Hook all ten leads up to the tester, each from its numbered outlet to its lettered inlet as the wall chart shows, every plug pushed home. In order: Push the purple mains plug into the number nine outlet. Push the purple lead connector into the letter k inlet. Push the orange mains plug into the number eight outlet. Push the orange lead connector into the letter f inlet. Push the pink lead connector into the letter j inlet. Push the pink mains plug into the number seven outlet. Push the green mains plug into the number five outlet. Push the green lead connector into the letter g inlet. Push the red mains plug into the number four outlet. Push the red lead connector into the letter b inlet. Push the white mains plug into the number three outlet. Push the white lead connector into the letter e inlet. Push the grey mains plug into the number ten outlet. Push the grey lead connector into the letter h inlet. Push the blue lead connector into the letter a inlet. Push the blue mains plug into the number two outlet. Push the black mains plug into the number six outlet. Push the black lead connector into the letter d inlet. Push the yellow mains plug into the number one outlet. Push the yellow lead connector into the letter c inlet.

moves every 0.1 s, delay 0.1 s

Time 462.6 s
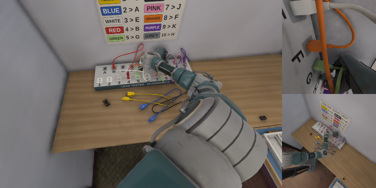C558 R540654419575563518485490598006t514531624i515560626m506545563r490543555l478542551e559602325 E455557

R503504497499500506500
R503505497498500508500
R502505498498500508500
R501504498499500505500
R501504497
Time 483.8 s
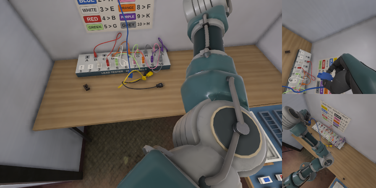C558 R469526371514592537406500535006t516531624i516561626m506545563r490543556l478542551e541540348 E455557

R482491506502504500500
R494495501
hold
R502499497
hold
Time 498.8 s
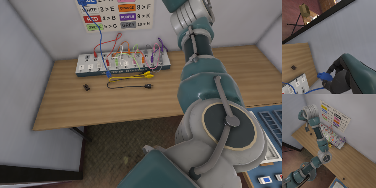C558 R450543374476591533419500441007t516530624i515561625m507545563r490543556l478542551e536550349 E455557

hold
hold
hold
hold
hold
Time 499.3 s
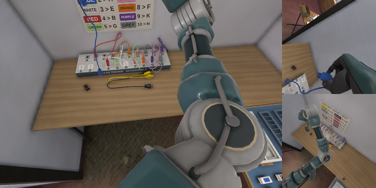C558 R450543374476591533419500441007t516530624i515561625m507545563r490543556l478542551e536550349 E455557

hold
hold
hold
hold
hold
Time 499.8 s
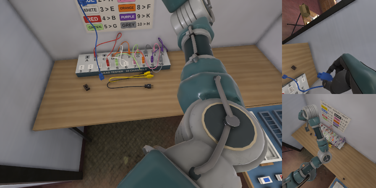C558 R450543374476591533419500441007t516530624i515561625m507545563r490543556l478542551e536550349 E455557

hold
hold
hold
hold
hold
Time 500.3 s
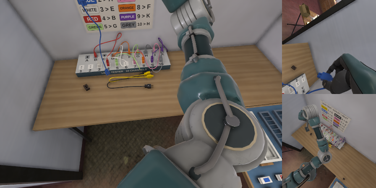C558 R450543374476591533419500441007t516530624i515561625m507545563r490543556l478542551e536550349 E455557

hold
hold
R498494485501505500500
R496488473502509500500
R495485465502510501500
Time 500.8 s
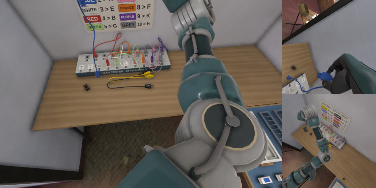C558 R450542370477591535417500445007t516530624i515561625m507545563r490543556l478542551e536550349 E455557

R494488465502511501500
R493493467501512501500
R492498471500512501500t503517494i503484494
R491505475499513500500t503521493i504481493
R491512478498514500500t502516495i502486495r500500499
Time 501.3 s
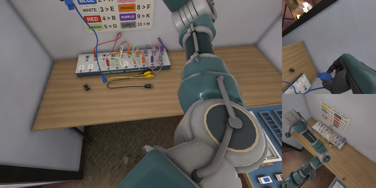C558 R447538355484590541407500463007t517530624i516561625m507545563r490543556l478542551e536547350 E455557

R490518481498516500500t501515496
R490522484498516500500t501516495i501483494e496502500
R490525486497516499500t501515495i503485495e496504501
R491526489497516500500e494505500
R493528494497516500500e497508501
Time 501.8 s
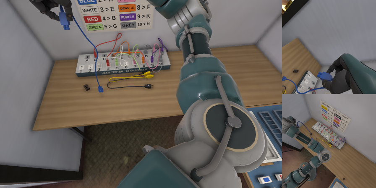C558 R442550347496592539400500491007t517531624i516561625m507545563r490543555l478542551e533549350 E455557

R497529500497516500500e500510499
R502530509497516500500
R506533516498515500500
R509535522498514501500
R511535525498514501500
